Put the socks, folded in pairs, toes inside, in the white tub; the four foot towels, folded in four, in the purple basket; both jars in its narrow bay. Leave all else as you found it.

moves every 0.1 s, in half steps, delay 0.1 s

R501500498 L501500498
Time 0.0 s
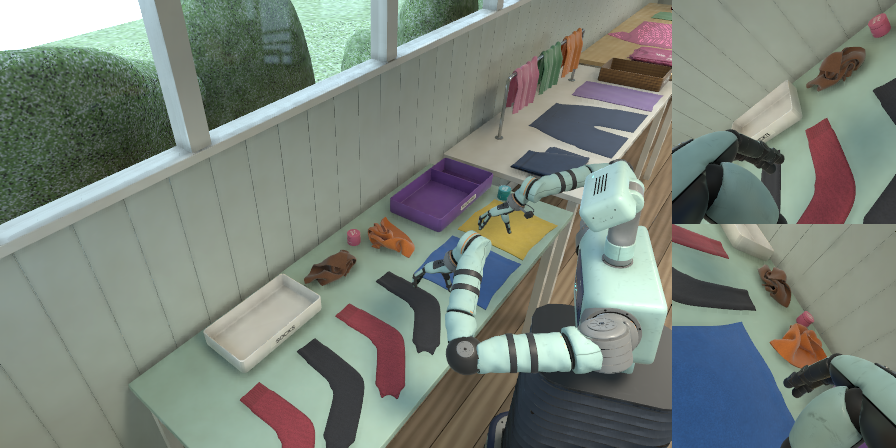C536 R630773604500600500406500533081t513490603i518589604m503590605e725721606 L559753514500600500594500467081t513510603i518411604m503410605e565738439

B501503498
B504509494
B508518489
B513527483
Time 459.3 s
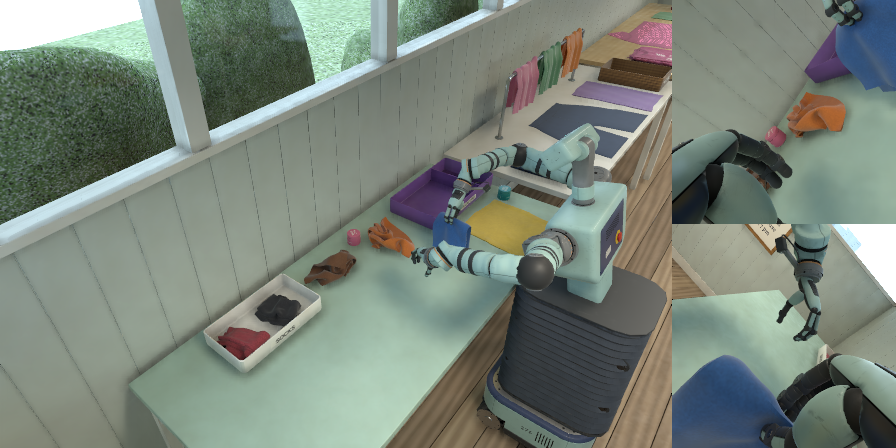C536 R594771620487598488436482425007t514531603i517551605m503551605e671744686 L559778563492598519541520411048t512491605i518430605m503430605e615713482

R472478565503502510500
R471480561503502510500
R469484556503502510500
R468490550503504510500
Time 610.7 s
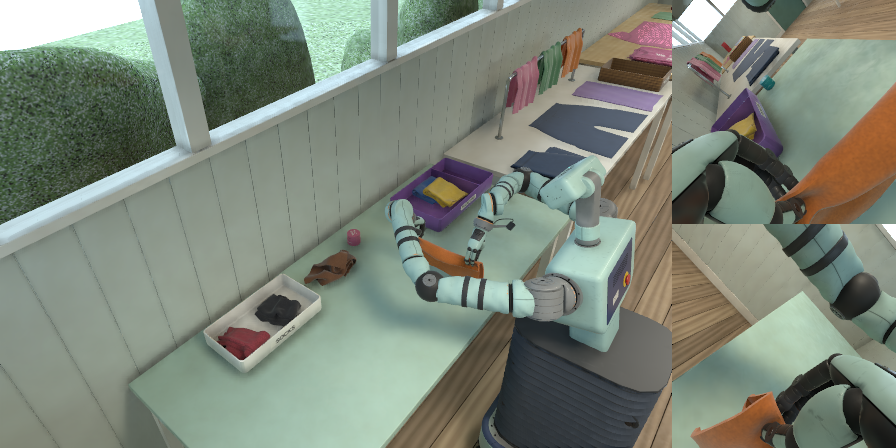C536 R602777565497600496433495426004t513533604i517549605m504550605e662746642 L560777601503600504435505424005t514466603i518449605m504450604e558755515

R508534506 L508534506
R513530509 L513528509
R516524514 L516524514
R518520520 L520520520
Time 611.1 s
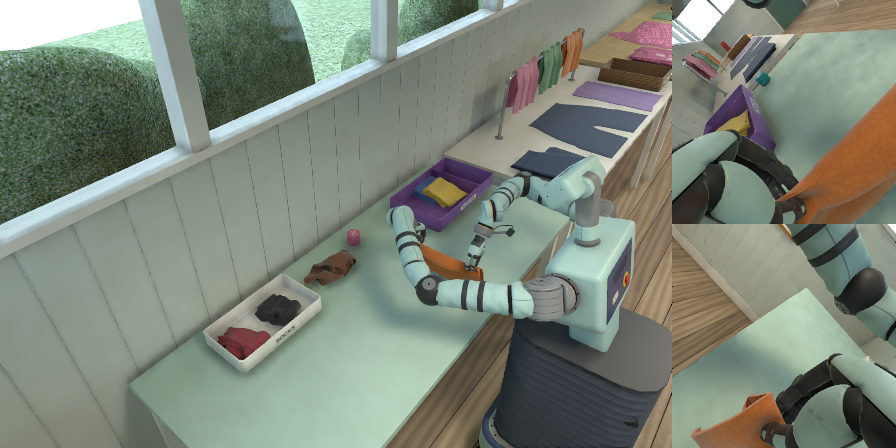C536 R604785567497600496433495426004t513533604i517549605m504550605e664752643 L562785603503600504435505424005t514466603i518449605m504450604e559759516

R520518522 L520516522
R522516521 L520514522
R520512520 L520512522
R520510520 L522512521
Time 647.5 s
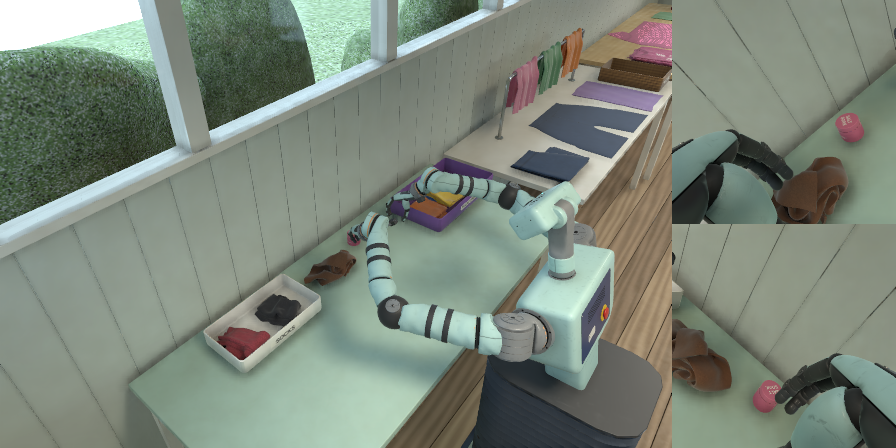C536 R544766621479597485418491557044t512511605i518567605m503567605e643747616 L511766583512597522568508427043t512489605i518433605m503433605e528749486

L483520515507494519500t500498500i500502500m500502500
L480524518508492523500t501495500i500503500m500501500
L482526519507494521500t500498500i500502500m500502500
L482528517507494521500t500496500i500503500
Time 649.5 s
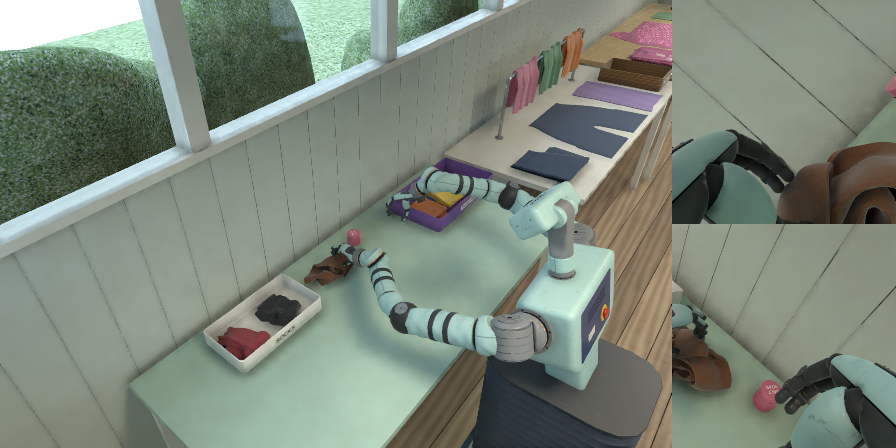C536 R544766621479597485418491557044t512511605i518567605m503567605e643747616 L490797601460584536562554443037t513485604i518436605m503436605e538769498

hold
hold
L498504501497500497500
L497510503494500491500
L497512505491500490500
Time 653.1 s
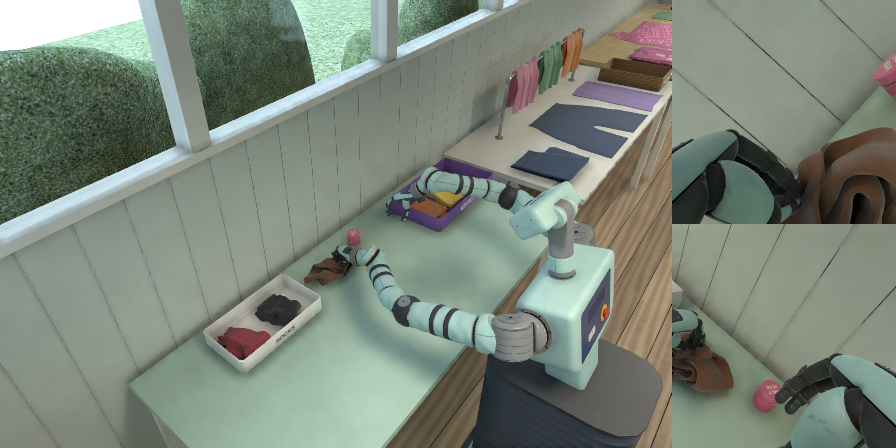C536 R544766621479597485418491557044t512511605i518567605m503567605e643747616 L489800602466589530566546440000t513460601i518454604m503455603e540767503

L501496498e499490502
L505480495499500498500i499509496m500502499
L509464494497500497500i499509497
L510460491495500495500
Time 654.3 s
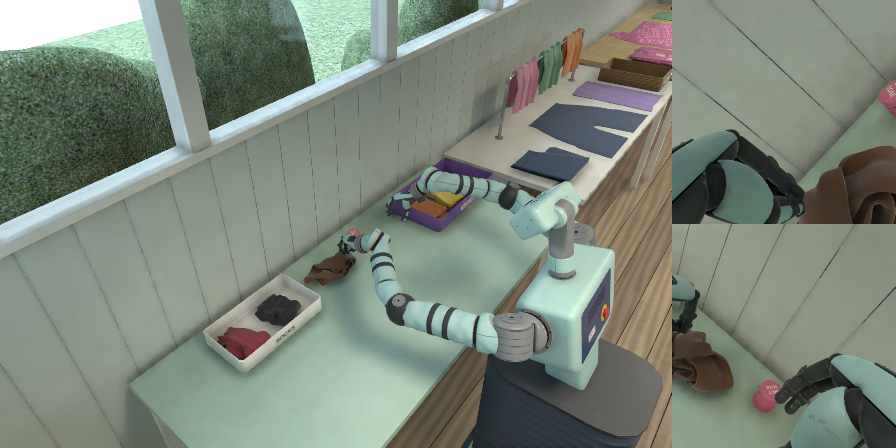C536 R544766621479597485418491557044t512511605i518567605m503567605e643747616 L496786596474594523569535437000t512463604i518457606m503457605e535759498

hold
L498500501t501498499i499502499m500499500
L495500503502502501500t501502500i499499500m500497501
L492502508503504503500t501505500i500494500m500495500
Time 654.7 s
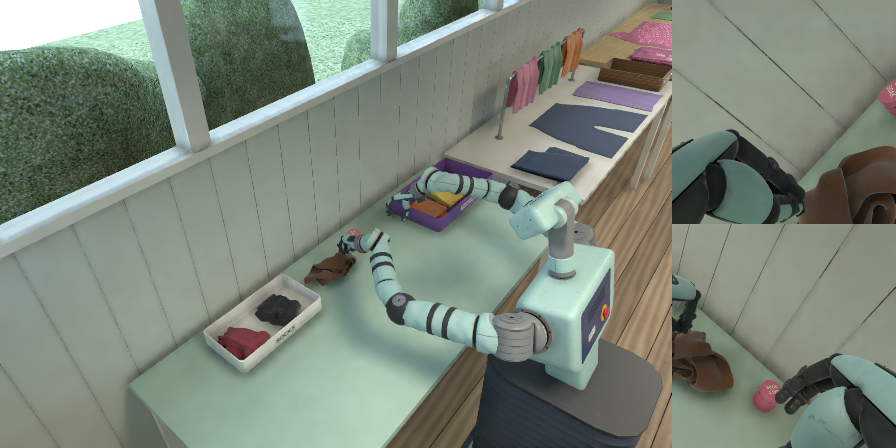C536 R544766621479597485418491557044t512511605i518567605m503567605e643747616 L495786597474594523569535437000t512464604i518456606m503456605e535759498

L490506509503504503500t501509500i500492500m500492500
L490506509503504503500t500506500i500496499m500496500
L492508508503506503500t500506500i500495499m500495500
L491510506502506501500t500504500i500496500m500497500
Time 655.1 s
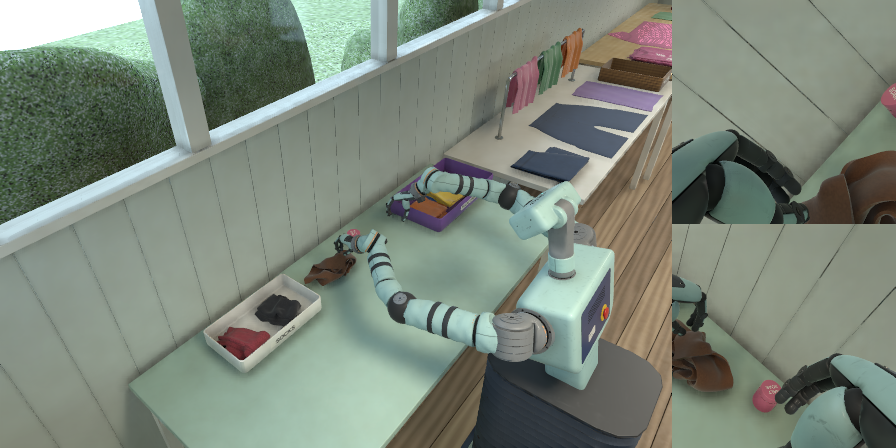C536 R544766621479597485418491557044t512511605i518567605m503567605e643747616 L493787599473593526566538435008t513471604i518450605m503450605e536759499

L491510506502506501500t500506500i500494500m500494500
L492510508501506502500t500505500i500495500
L492512508500506500500t500509500i500491500m500491500
L492516510500508500500t500513500i500487500m500487500
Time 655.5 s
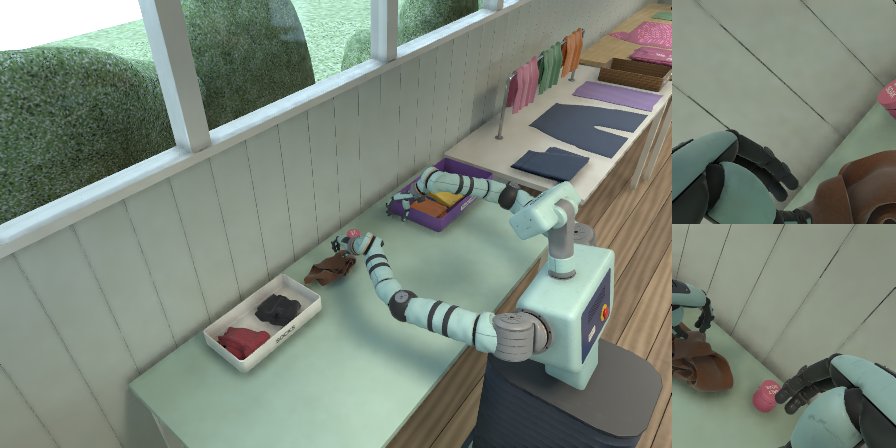C536 R544766621479597485418491557044t512511605i518567605m503567605e643747616 L491790601474592528563539432020t513477604i518444605m503444605e537760501

L492520510501510502500t500514500i500487500m500487500
L492524508502510501500
L493528506502508499500t500505500
L497528503500504500500
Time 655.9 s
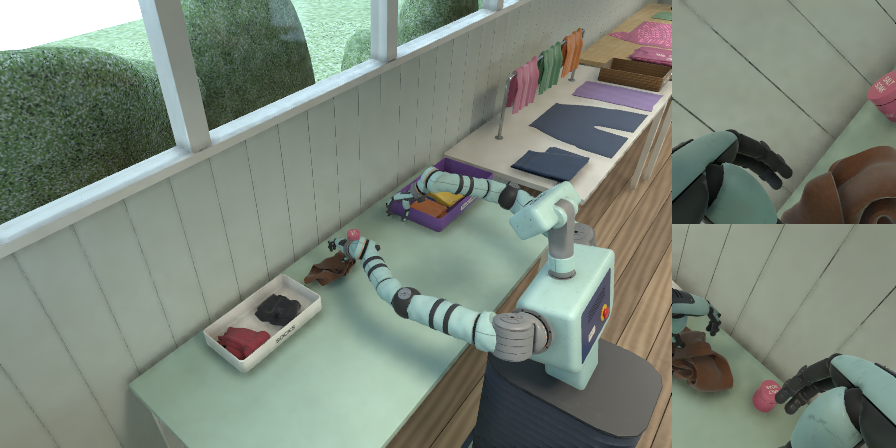C536 R544766621479597485418491557044t512511605i518567605m503567605e643747616 L489794604475592530558539429046t512490604i518431605m503431605e540760505

L500524500
L502522499
L501522498
L501520498
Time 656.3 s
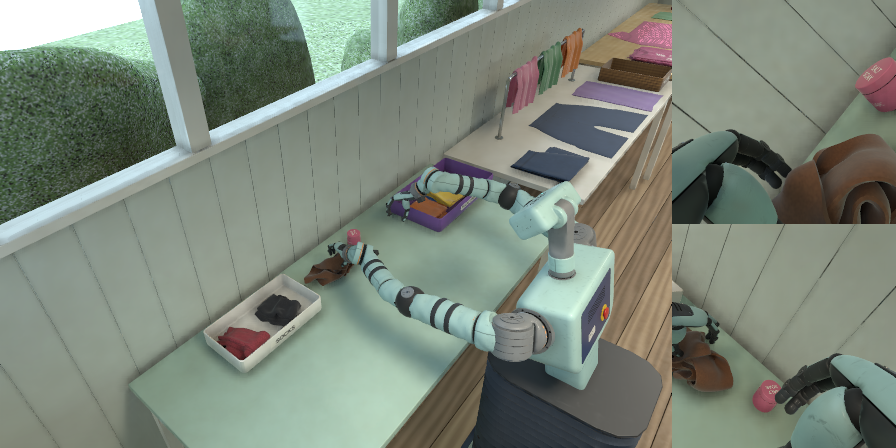C536 R544766621479597485418491557044t512511605i518567605m503567605e643747616 L488800605476592531557539428049t512492604i518430605m503430605e543762508

L501520498
L501514498
hold
L503500497
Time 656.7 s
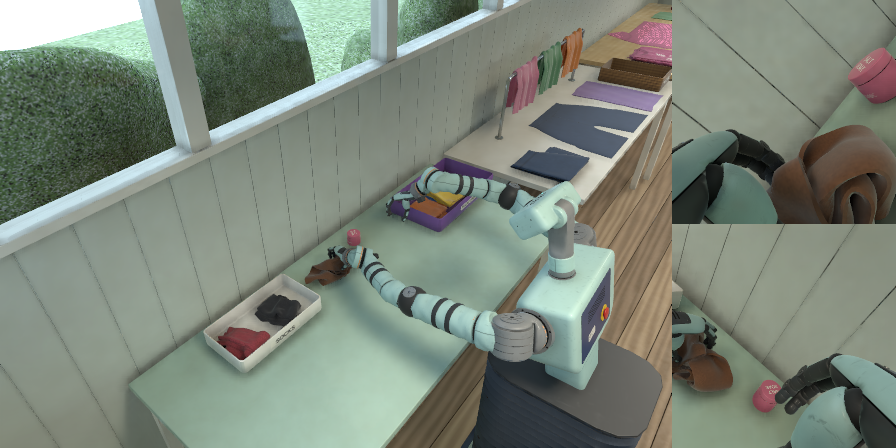C536 R544766621479597485418491557044t512511605i518567605m503567605e643747616 L488804605476592531557539428049t513491604i518430605m503430605e545764509

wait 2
Lt500498500i500501500
Lt500495500i500503500m501501500
L503500495t501488499i500507500m501504500
Lt501482497i500511499m500506499
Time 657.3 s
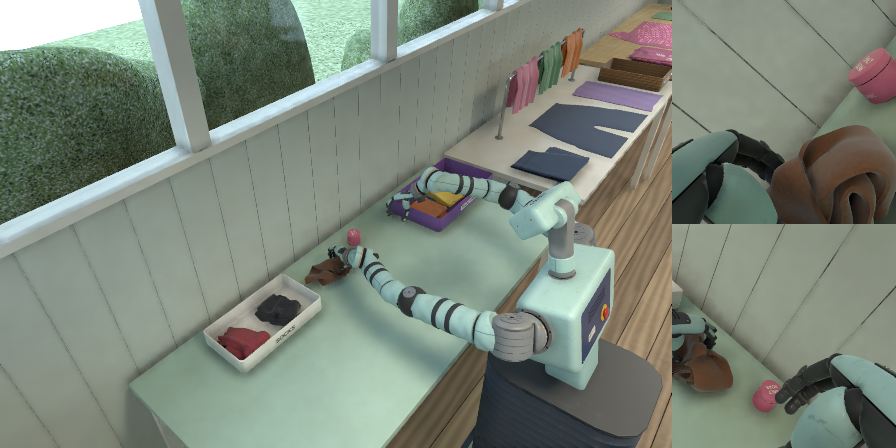C536 R544766621479597485418491557044t512511605i518567605m503567605e643747616 L488804605476592530557539428047t513490604i518431605m503430605e545764509

Li500510499m500506499
Lt500492499m500505499
L503500497t500499500i500502500m500503500
Lt500506502i500497501m500500501
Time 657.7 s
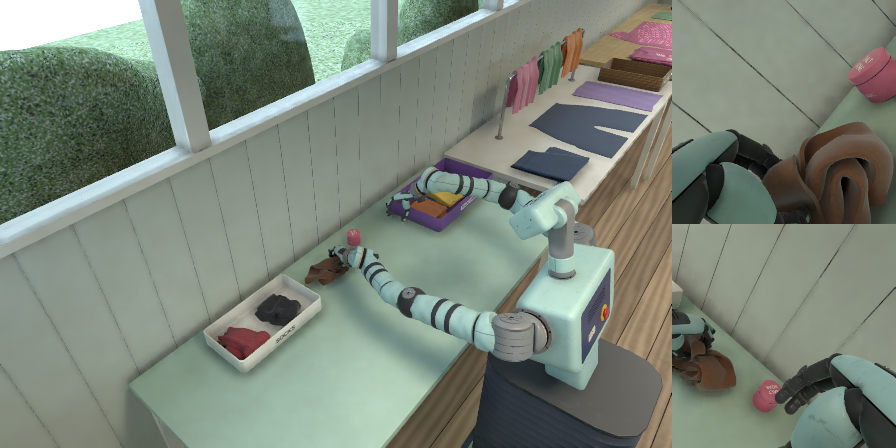C536 R544766621479597485418491557044t512511605i518567605m503567605e643747616 L488804605476592531557539428022t513474602i518442604m504437604e544764508

Lt500511502i500493501m500497501
Lt499511502i500493501
hold
Lt500504500
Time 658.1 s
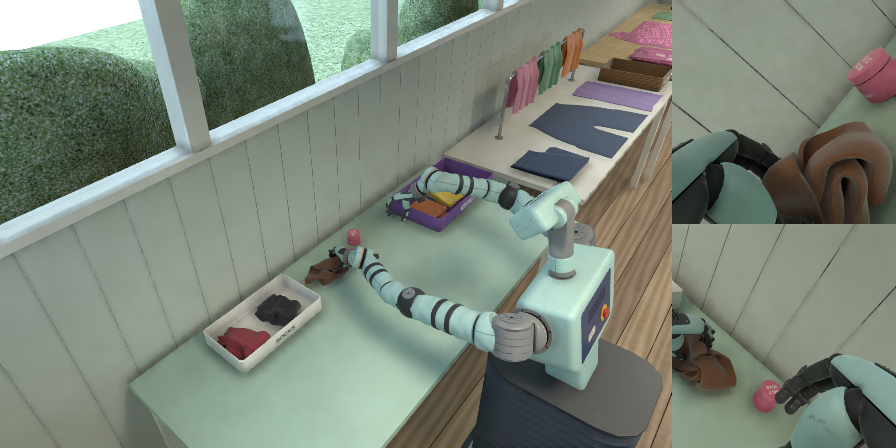C536 R544766621479597485418491557044t512511605i518567605m503567605e643747616 L488804605476592531557539428034t513482604i518437605m504435605e544764508

hold
Lt500499500i500501500
L503500497t500495500i500503500m500501500
L505500495t501488498i500507499m500503499
Lt501483496i500511498m500506499
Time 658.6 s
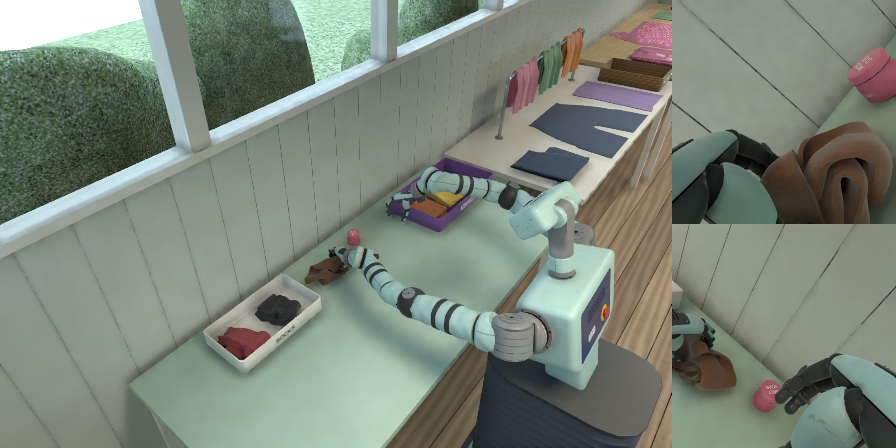C536 R544766621479597485418491557044t512511605i518567605m503567605e643747616 L488804605476592531557539428037t513485605i518436606m504435605e544764508

Lm500506499
Lt500494499i500504499
Lt500500501m500502500
Lt500503502i500500501
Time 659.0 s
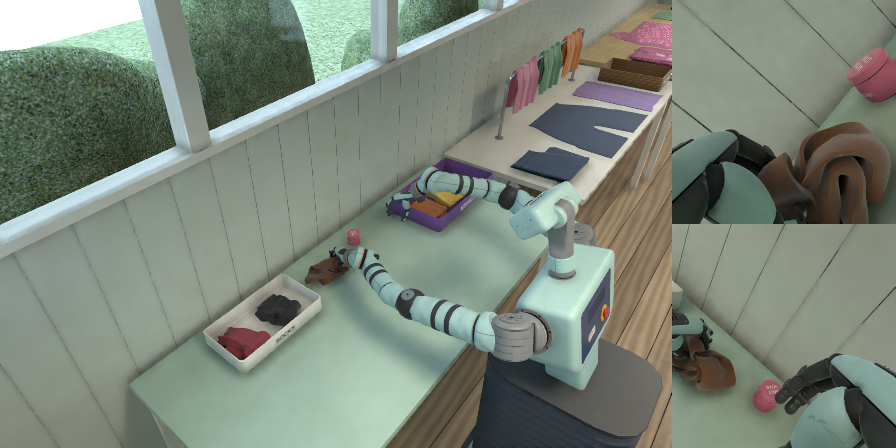C536 R544766621479597485418491557044t512511605i518567605m503567605e643747616 L488804604476592531557539428015t513471602i518445604m504441604e543764507

L503500497t500497500i500503500m500503500
L505500497t500493498i500505499m500504499
L505500495t501489496i499508498m500506499
Lt501489497i499507498
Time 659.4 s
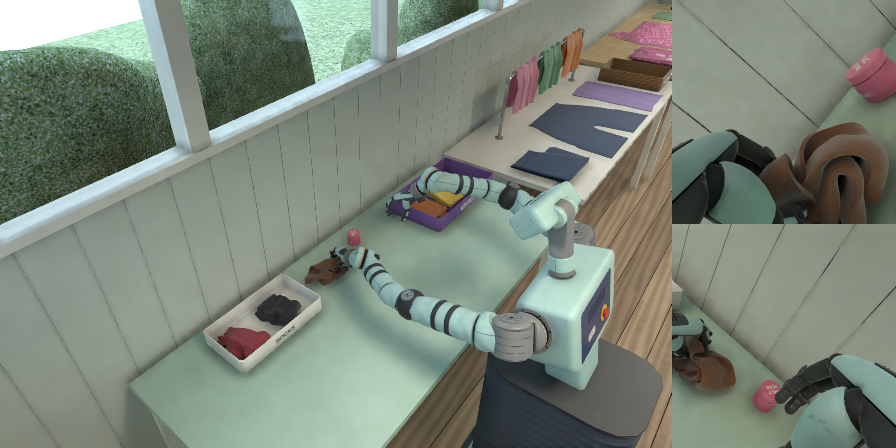C536 R544766621479597485418491557044t512511605i518567605m503567605e643747616 L489804604476592530557539428013t513470603i518447604m504443604e543765507

Lm500504499
Lt501493498
L503500497t501492497i500508498m500504499
Lt501491497m500505499
L503500495
Li500508498
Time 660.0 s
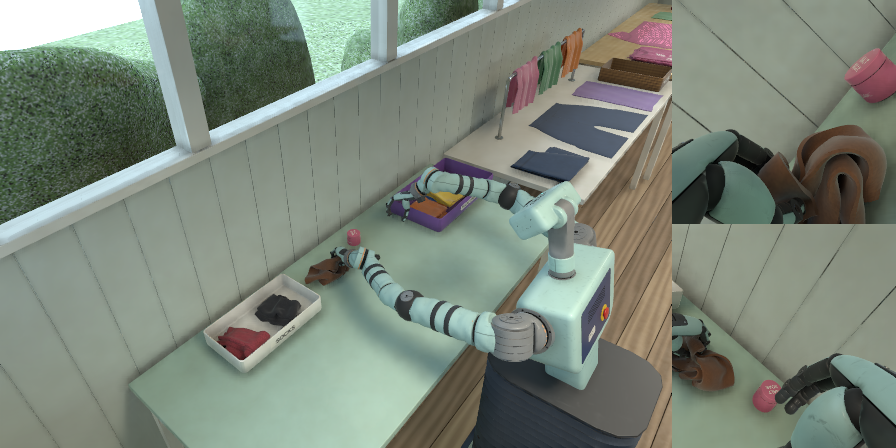C536 R544766621479597485418491557044t512511605i518567605m503567605e643747616 L489805604476592531557539428007t513466602i517448604m503446604e543765506

L503500495t501490496i500509497m500505499
hold
L505500495
Lt501489496i499509497m501505498
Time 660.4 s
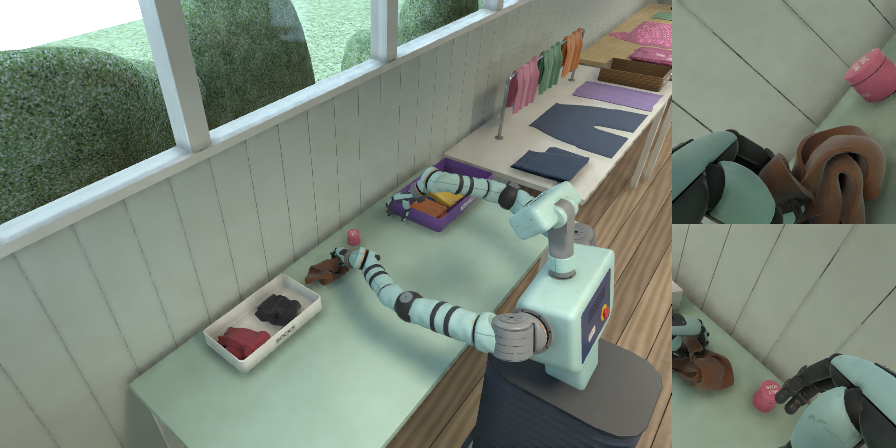C536 R544766621479597485418491557044t512511605i518567605m503567605e643747616 L489805603476592531557539428006t514466602i518449605m503447605e542765506

hold
hold
L505480497
L508462492499502498500m500506498
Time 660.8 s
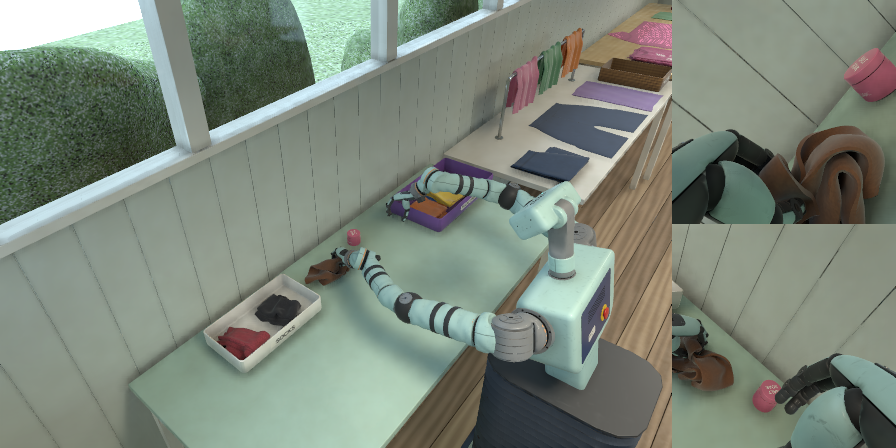C536 R544766621479597485418491557044t512511605i518567605m503567605e643747616 L489805603476592530557539428006t514466602i517449605m504447605e542765505

L509458487498502499500
L512462489498500499500
L513464488498498499500i500510497e486482485
L515468486497498497500
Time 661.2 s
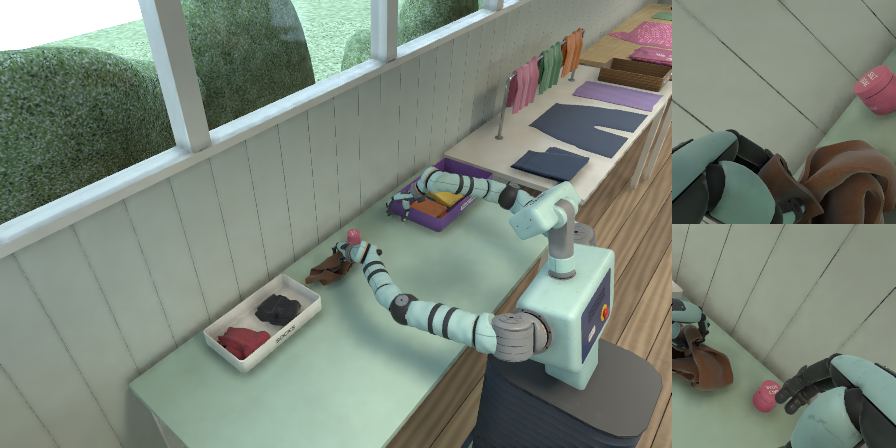C536 R544766621479597485418491557044t512511605i518567605m503567605e643747616 L491796601477593530557538427006t513466603i517449605m503447605e538763501

L518470483497496497500
L520472480495494497500t501488495
L523474477495492495500
L524478479495492495500
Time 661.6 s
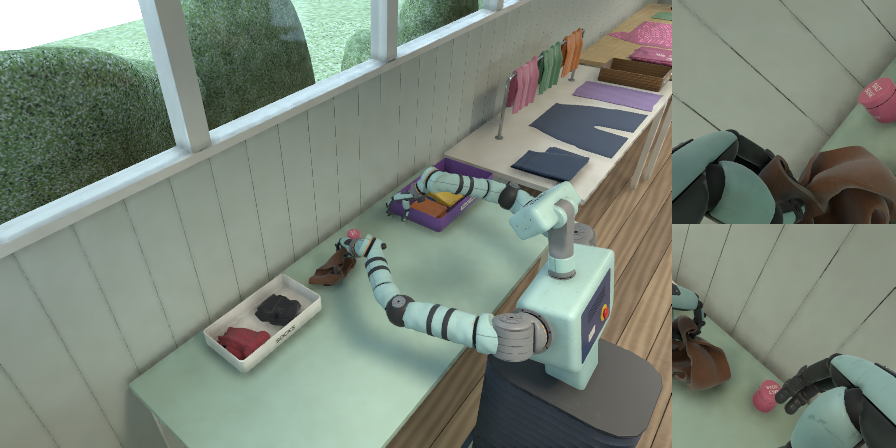C536 R544766621479597485418491557044t512511605i518567605m503567605e643747616 L495790598478594526560534428005t514467603i518450605m503448605e535760497

L515488486495496497500
hold
hold
hold
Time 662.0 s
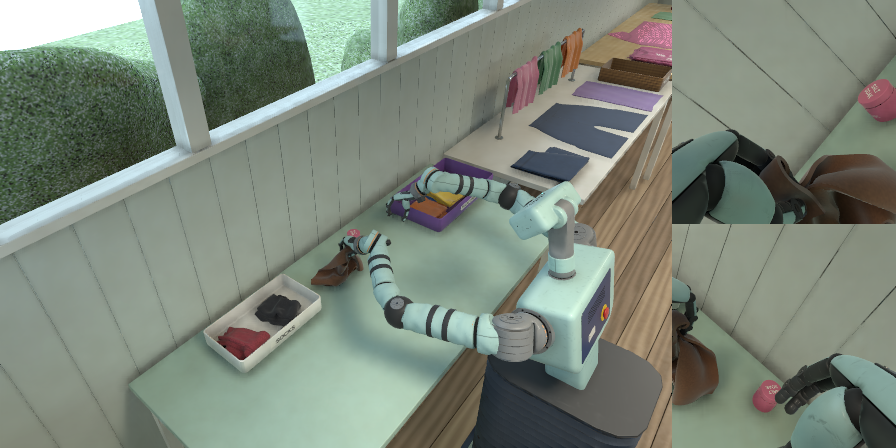C536 R544766621479597485418491557044t512511605i518567605m503567605e643747616 L498787595479595523563531429005t513467603i518450605m503448605e533759495

hold
Lt501487495
hold
L505488495m500505498
L512466491498498499500
L517452487497498497500
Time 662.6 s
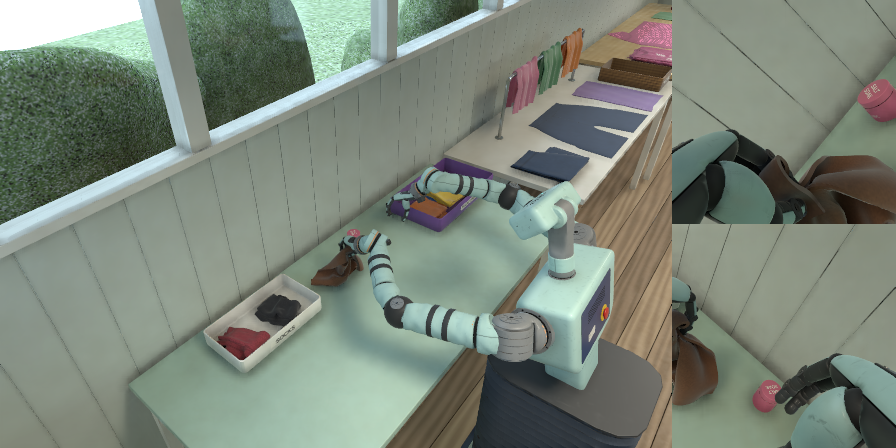C536 R544766621479597485418491557044t512511605i518567605m503567605e643747616 L498786595479595523563531429005t513467603i518450605m503448605e533759495

L519450485497498497500i499510496
L516450483497496497500
L517452485497498497500
L519454485495498497500e497470497
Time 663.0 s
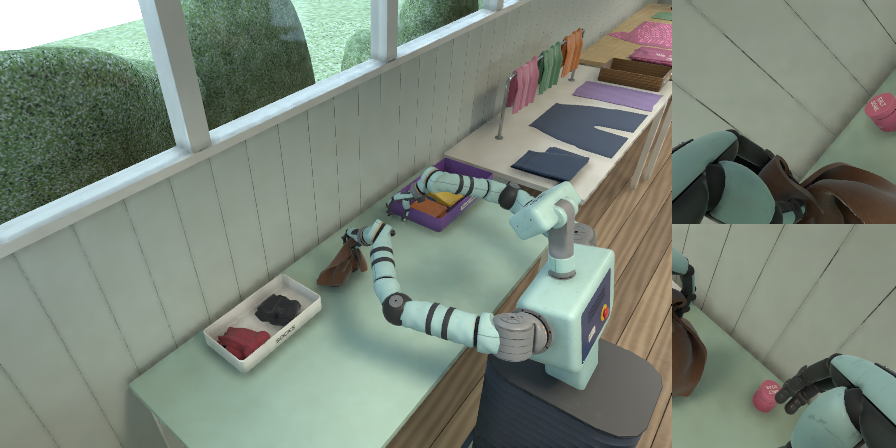C536 R544766621479597485418491557044t512511605i518567605m503567605e643747616 L502775592481596520566528430005t513467603i517450605m503449604e532754493

L521454484495498497500m501504499e497468497
L520456482497498497500
L518458483497498497500
L520458482497498497500m500504498
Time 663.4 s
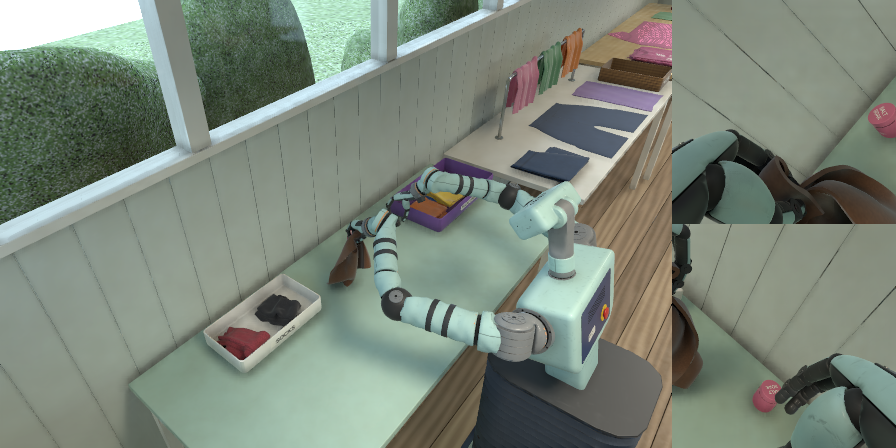C536 R544766621479597485418491557044t512511605i518567605m503567605e643747616 L506765588483597517567525430004t513467603i517450605m503449604e531748492

L523458484497498497500
L523460484497498497500
L520460482497498497500
L522462482497498497500
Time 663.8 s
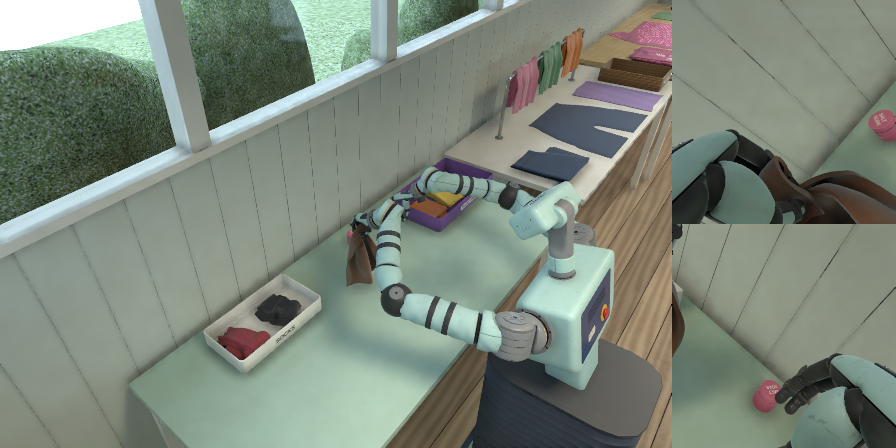C536 R544766621479597485418491557044t512511605i518567605m503567605e643747616 L510757585485598515569522431004t513467603i517450605m503450604e530743491

L524462481497498497500
L522464482
L522466482498498499500
L519474485
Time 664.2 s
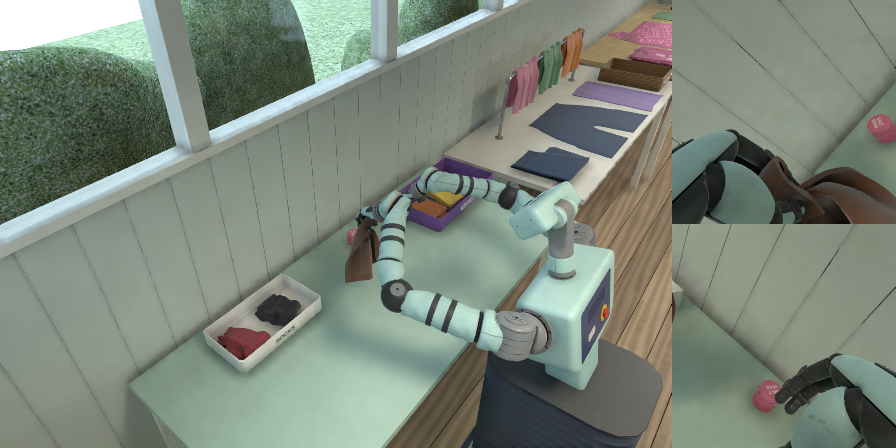C536 R544766621479597485418491557044t512511605i518567605m503567605e643747616 L514748582487598514570519431004t513467603i517450605m503450604e530737490

L511488493498500499500
hold
hold
hold
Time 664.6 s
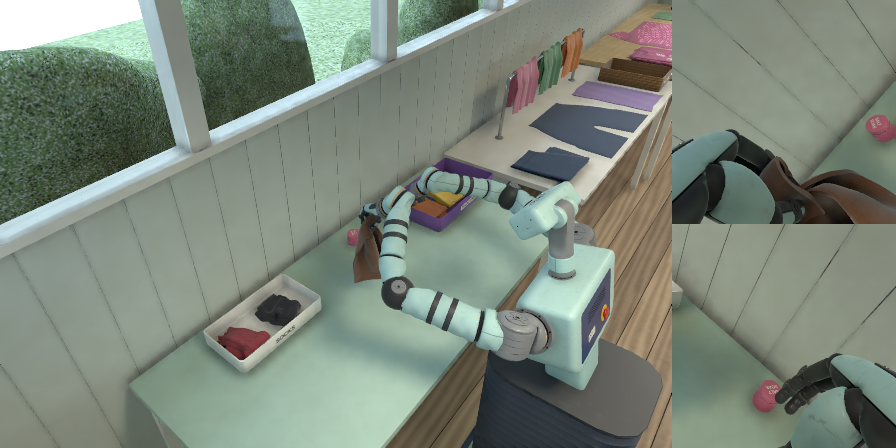C536 R544766621479597485418491557044t512511605i518567605m503567605e643747616 L517744579487598512571517431004t513467603i517451605m503450604e531735490

hold
hold
hold
hold
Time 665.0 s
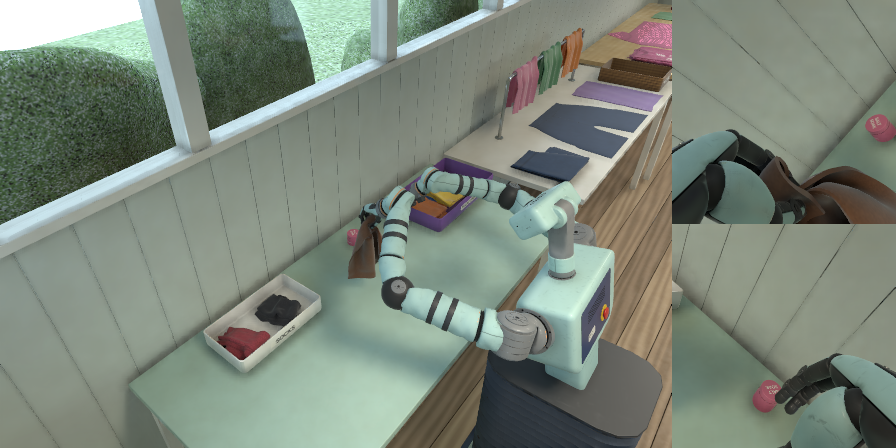C536 R544766621479597485418491557044t512511605i518567605m503567605e643747616 L517744579487598512571517431004t513467603i517451605m503450604e531735490

hold
hold
hold
hold
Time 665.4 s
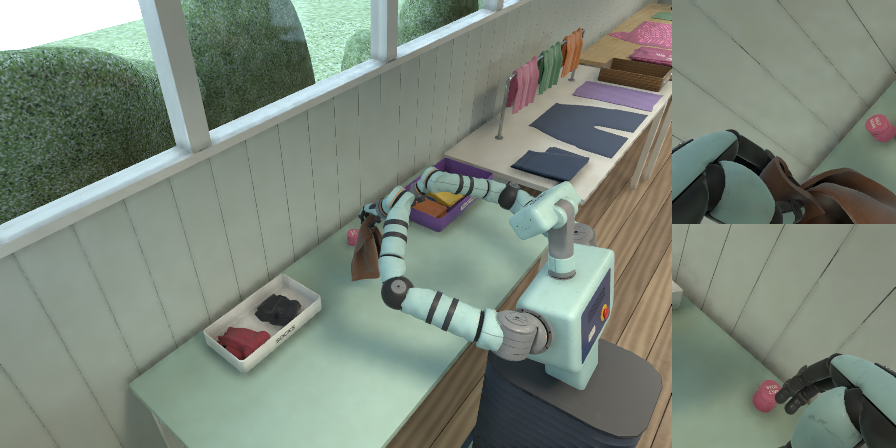C536 R544766621479597485418491557044t512511605i518567605m503567605e643747616 L517744579487599512571517431004t513467603i517451605m503450604e531735490

hold
hold
hold
hold
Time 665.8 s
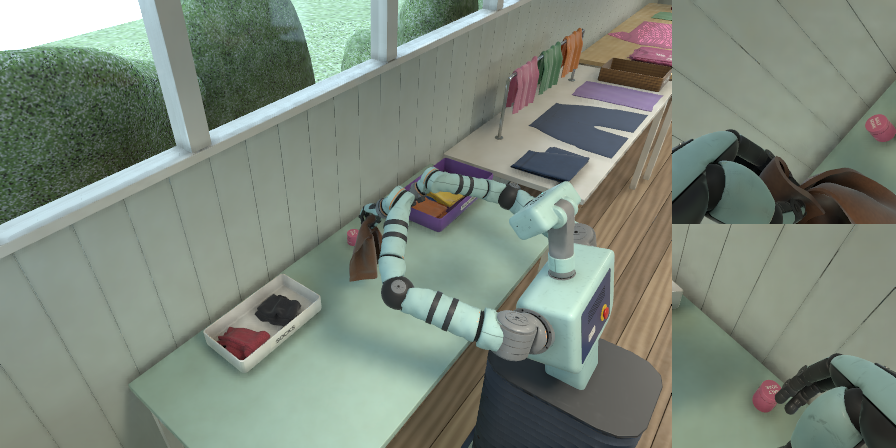C536 R544766621479597485418491557044t512511605i518567605m503567605e643747616 L517744579487599512571517431004t513467603i517451605m503450604e531735490

hold
hold
hold
hold
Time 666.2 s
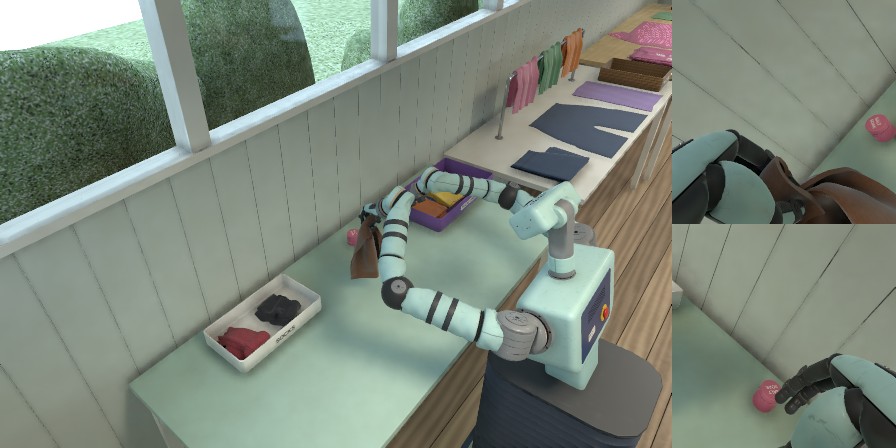C536 R544766621479597485418491557044t512511605i518567605m503567605e643747616 L517744579487599512571517431004t513467603i517451605m503450604e531735490

hold
hold
hold
hold
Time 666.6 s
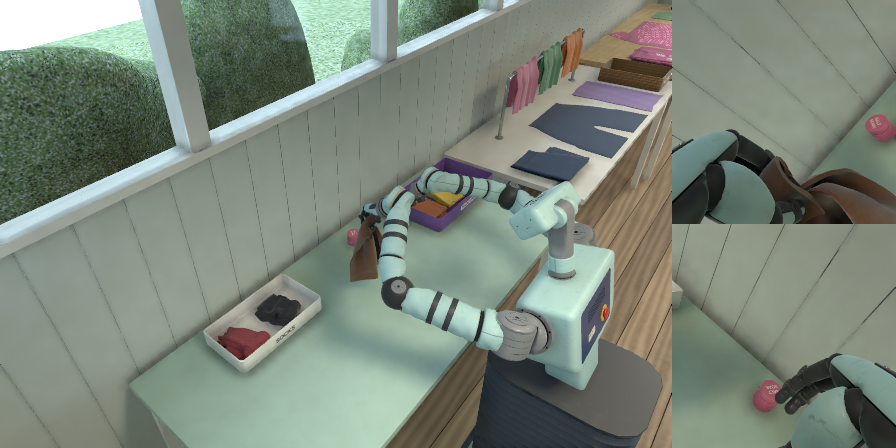C536 R544766621479597485418491557044t512511605i518567605m503567605e643747616 L517744579487599512571517431004t513467603i517451605m503450604e531735490

hold
hold
hold
hold
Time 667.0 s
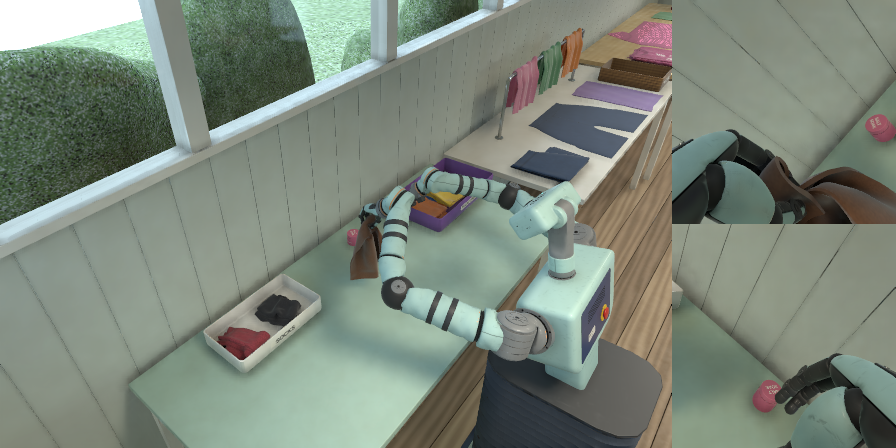C536 R544766621479597485418491557044t512511605i518567605m503567605e643747616 L517744579487599512571517431004t513467603i517451605m503450604e531735490

hold
hold
hold
hold
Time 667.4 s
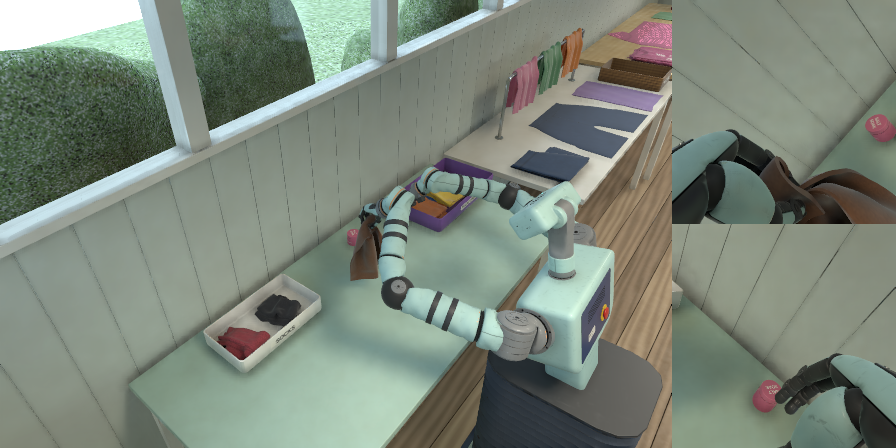C536 R544766621479597485418491557044t512511605i518567605m503567605e643747616 L517744579487599512571517431004t513467603i517451605m503450604e531735490

hold
hold
hold
hold
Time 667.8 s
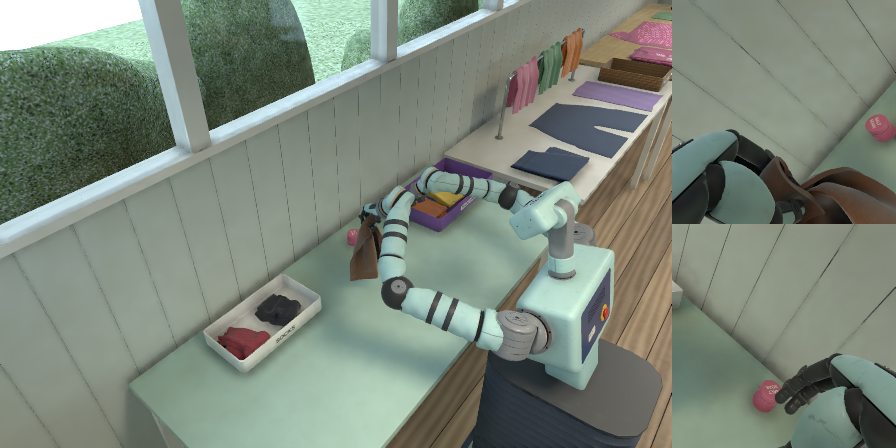C536 R544766621479597485418491557044t512511605i518567605m503567605e643747616 L517744579487599512571517431004t513467603i517451605m503450604e531735490

hold
hold
hold
hold
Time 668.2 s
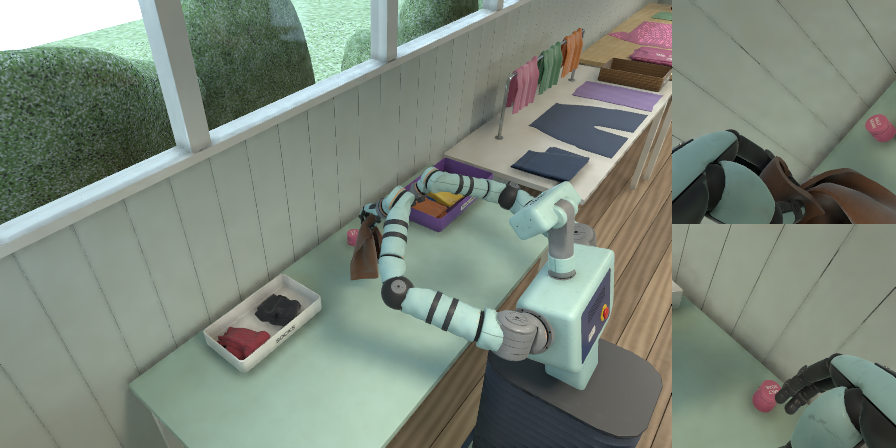C536 R544766621479597485418491557044t512511605i518567605m503567605e643747616 L517744579487599512571517431004t513467603i517451605m503450604e531735490

hold
hold
hold
hold
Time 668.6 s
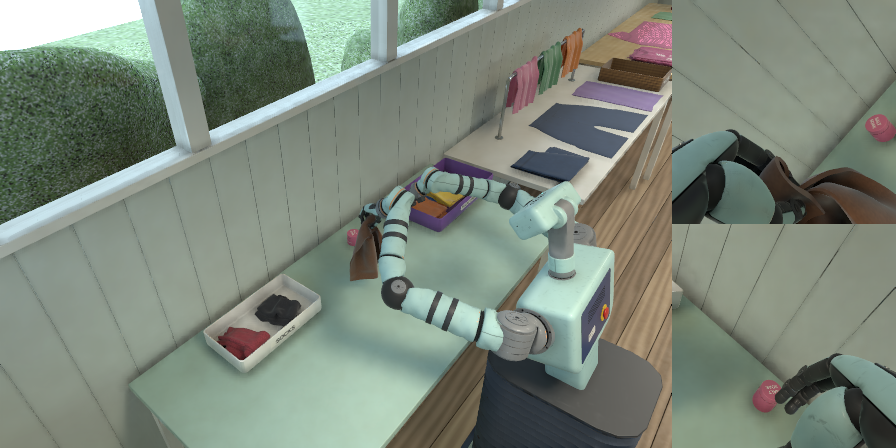C536 R544766621479597485418491557044t512511605i518567605m503567605e643747616 L517744579487599512571517431004t513467603i517451605m503450604e531735490

hold
hold
hold
hold
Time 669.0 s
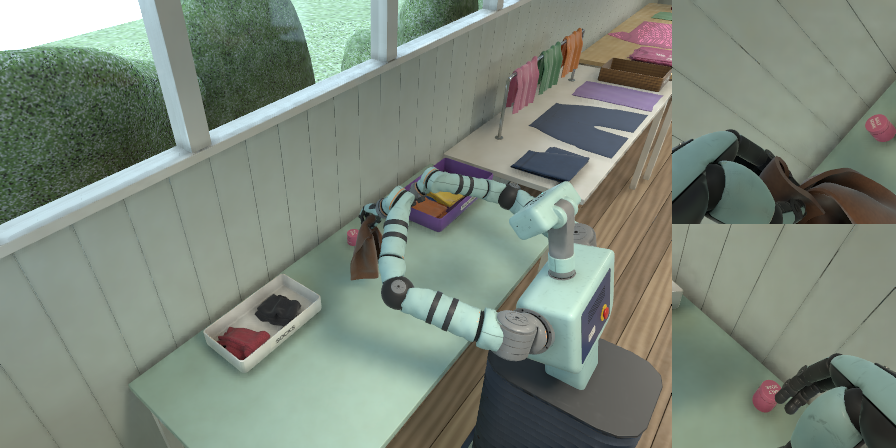C536 R544766621479597485418491557044t512511605i518567605m503567605e643747616 L517744579487599512571517431004t513467603i517451605m503450604e531735490

hold
hold
R512502499503502497500 L517512487499500498500
R522504498507504496500 L533526477497500497500
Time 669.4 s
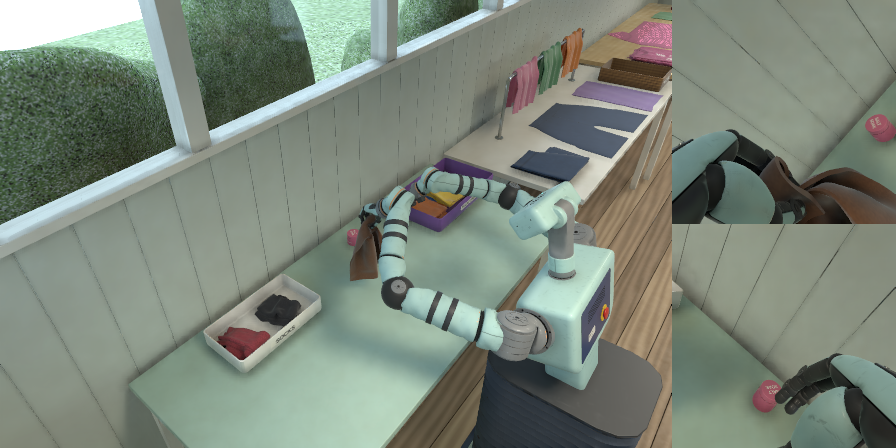C536 R544766621479597485418491557044t512511605i518567605m503567605e643747616 L517744579487599512571517431004t513467603i517451605m503450604e531735490

R526504497507504496500 L539532473
R526502497507504494500 L541534475497500497500
R528504495507504494500 L540538473497500495500
R529506492505504497500 L542540472497502495500
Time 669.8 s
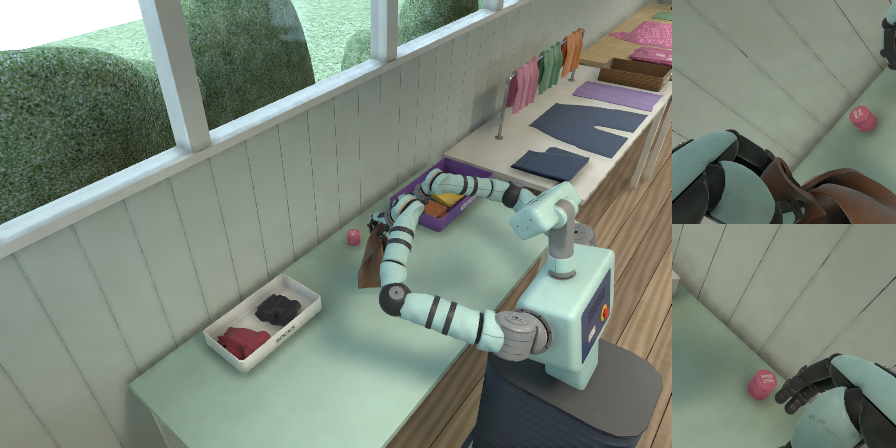C536 R549767621483598491419491559044t512511605i518567605m503567605e647746618 L525751574489599510571515431004t513467603i517451605m503450604e529738486

R530508490503506497500 L544544472495502497500
R530508490503506495500 L545546474495502497500
R532508488505504495500 L545550474495502495500
R531508486505504497500 L544550472495502495500
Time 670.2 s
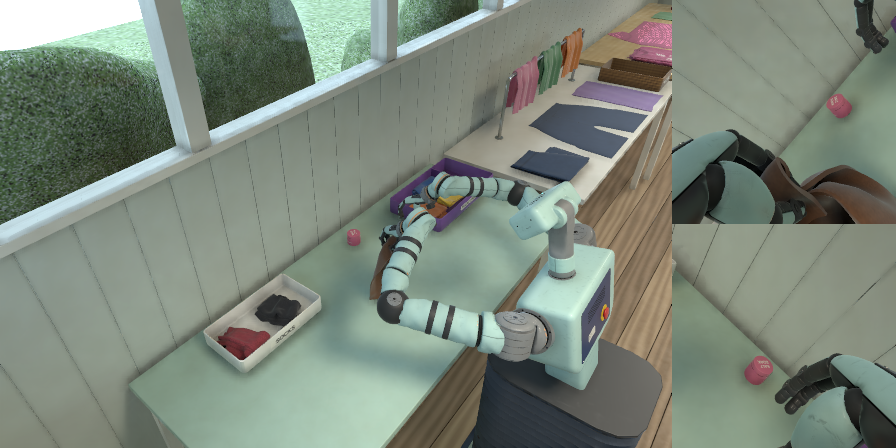C536 R555768620485599495422491562044t512511605i518567605m503567605e652745619 L535761569492599508570512430004t513467603i517451604m503450604e527741482

R528508489503506497500 L544548472497504495500
R526510487503504495500 L545548474
R524510488503504495500 L543546476497502497500
R522508488503504497500 L543544476495502497500
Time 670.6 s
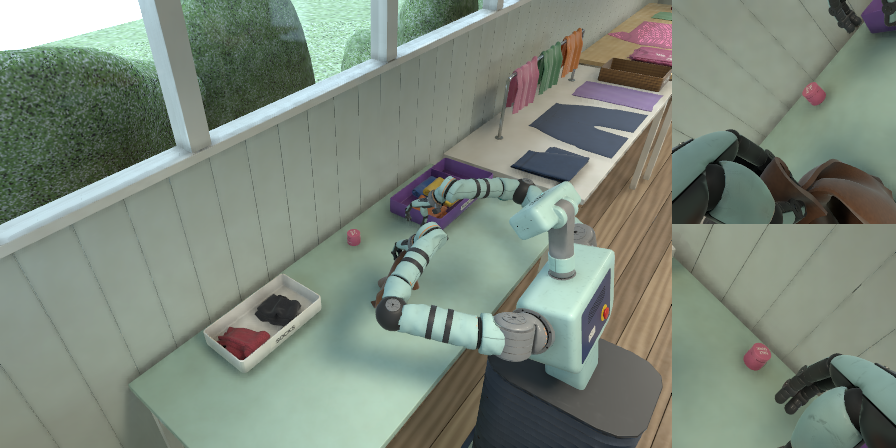C536 R562770617487599499424491564044t512511605i518567605m503567605e656745621 L544772563494600506569508428004t513467603i517451604m503450604e526744479

R522510488503504497500 L543544476495502497500
R522510488503504495500 L541542477497502497500
R520510489501504496500 L541542477497502497500
R518510489501504498500t500501500 L541544475497502497500
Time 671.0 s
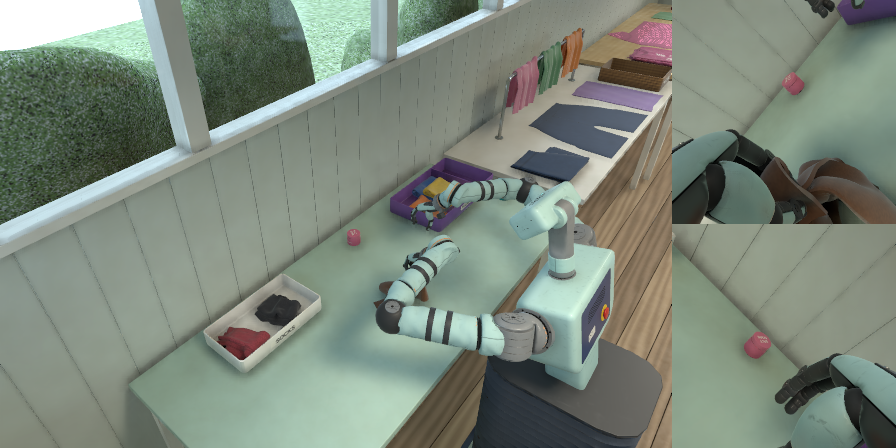C536 R566773615490599502426491566044t512511605i518567605m503567605e658744621 L554782558496600504568505427004t513467603i517451604m503450604e526747480

R518510489503504497500 L541544477497502497500
R516510490503504495500t501502500i500499500m500499500 L540542479
R516512490501504496500t500501500 L540540477498502499500
R514512490501504498500 L540540477498502499500
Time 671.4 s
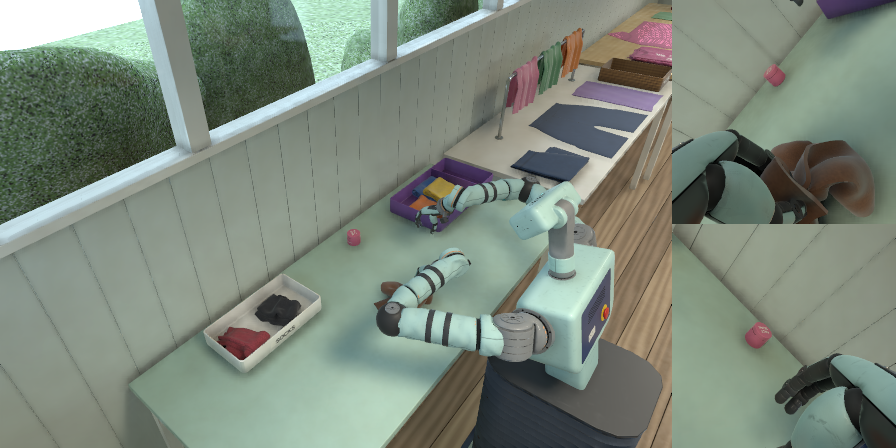C536 R570775613492600504428492568043t512512605i518567605m503567605e660744622 L563792553498600502568503426004t513467603i517451604m503450604e527751481

R513512488501504498500 L540540479497502497500
R512512491501504496500 L537538482
R507506494 L524524488
hold
